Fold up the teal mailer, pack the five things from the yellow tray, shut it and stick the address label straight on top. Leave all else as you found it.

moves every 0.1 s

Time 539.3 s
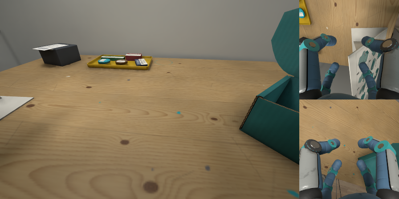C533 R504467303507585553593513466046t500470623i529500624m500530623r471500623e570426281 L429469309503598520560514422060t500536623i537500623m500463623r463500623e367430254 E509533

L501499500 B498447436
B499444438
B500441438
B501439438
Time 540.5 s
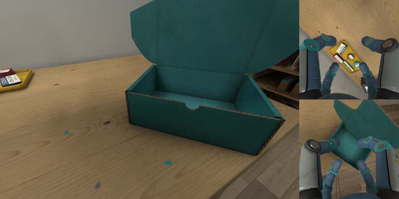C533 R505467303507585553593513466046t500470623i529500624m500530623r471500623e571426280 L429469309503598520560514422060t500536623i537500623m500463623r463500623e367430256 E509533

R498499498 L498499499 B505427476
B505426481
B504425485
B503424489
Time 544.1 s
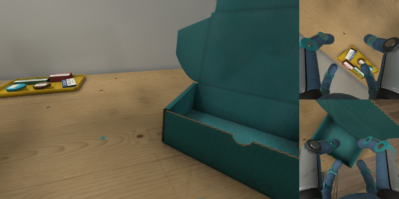C529 R543476290514587547576520438046t500470623i529500624m500530623r471500623e600433242 L456480334509599513524511403069t500541623i541500623m500459623r459500623e385437305 E532529

R539528478499490512500 L462535517496501503500
R541528477499491512500 L462535516496502503500
R541528477499491512500 L462535516495502503500
R541528478498490512500 L462535517496501504500
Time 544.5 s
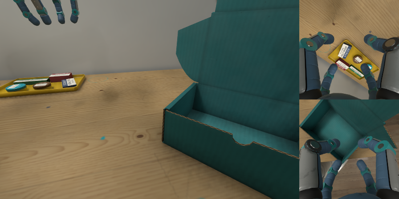C529 R560489280491589545579534449046t500470623i529500624m500530623r471500623e624450223 L440495341505600506521505402069t500541623i542500623m500458623r459500623e377444299 E532529

R541528479498491513500 L463535517496501504500
R541525481498492516500e524527429 L464533516496501503500
R537514489498496523500 L470527513497501502500
R531501499497501529500 L477520509498501502500
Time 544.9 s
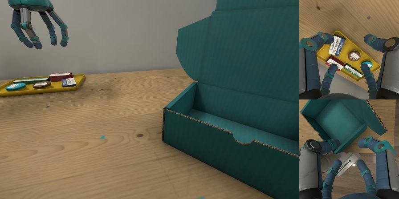C528 R576497274462583541570554453046t500470623i529500624m500530623r471500623e635461195 L426508347501600501519501402069t500541623i542500623m500458623r459500623e374447297 E532529

R523489508496506532500 L488510506
R517483513496508533500 L496503502
R513480514496509532500 L500499500500500500500
R512480514496510532500
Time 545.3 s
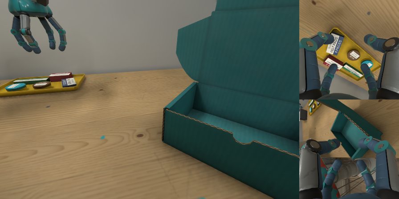C528 R583490280433560543531576443046t500470623i529500624m500530623r471500623e636469188 L424510348500600500519500402069t500541623i542500623m500458623r459500623e374447296 E532529

R512480515496510532500
R512481515496509532500
R511481514496509532500
R510482513496509531500
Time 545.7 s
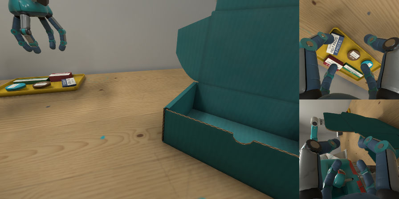C529 R587481287418528551486575436046t500470623i529500624m500530623r471500623e635478189 L424510348500600500519500402069t500541623i542500623m500458623r459500623e374447297 E532529

R509484511497507526500
R507488508498505519500
R503493504498503510500
hold
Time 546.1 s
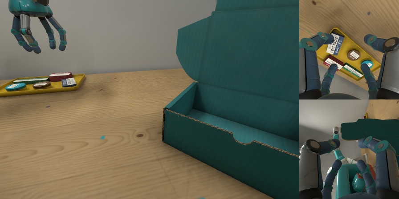C529 R590477290417511555465567435046t500470623i529500624m500530623r471500623e635484190 L424510348500600500519500402069t500541623i542500623m500458623r459500623e374447297 E532529

hold
hold
L494503509500494500500t500504500i504500500m500496500r496500500
L488508519500487500500t500511500i511500500m500489500r489500500
L483513529500480500500
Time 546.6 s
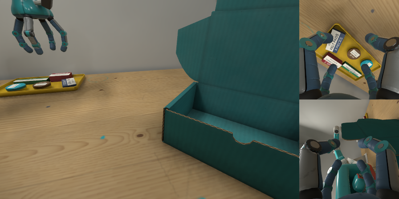C528 R590477290417511555465567435046t500470623i529500624m500530623r471500623e635484190 L422512352500600500528500404077t500545623i545500623m500455623r455500623e375447298 E532529

L480515535500476500500m500493500
L478516538500474501500e516495519
L478516538500473501500
L478515539501474500500
